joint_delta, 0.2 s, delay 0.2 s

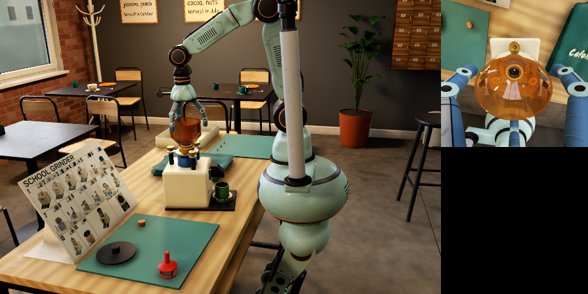R joints -11 1 116 0 58 118, 368 76 325, -1 1 -100, -28 -96 0, 132, tips 0 -74 146, 65 36 147, -64 37 147. Torso joints 313. Base. Camera -233 1433 738, 31 -89 -33, -95 -31 -3

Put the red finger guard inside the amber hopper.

R483475458499566517475t500513500i487494500m512493499
